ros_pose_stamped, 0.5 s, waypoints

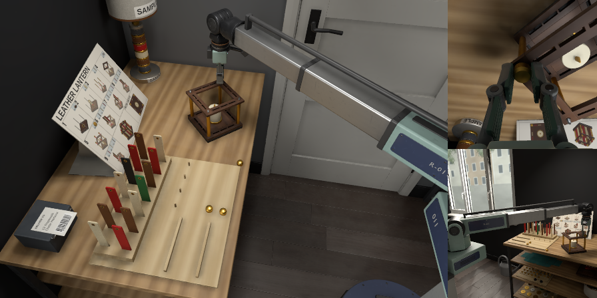R 809 -592 157, 0 0 -100, -13 99 0, 21. Base. Camera 604 458 917, 12 -66 -74, -98 -19 1
pose: {position: {x: 0.8087, y: -0.5922, z: 0.1573}, orientation: {x: 0.064, y: -0.998, z: 0.001, w: 0.000}}
gripper: {position: 0.0213}
base: {forward: 0.0000, left: 0.0000, turn_left: 0.000}

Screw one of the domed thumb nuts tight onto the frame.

pose: {position: {x: 0.8087, y: -0.5922, z: 0.1572}, orientation: {x: -0.218, y: -0.976, z: 0.001, w: 0.000}}
gripper: {position: 0.0315}
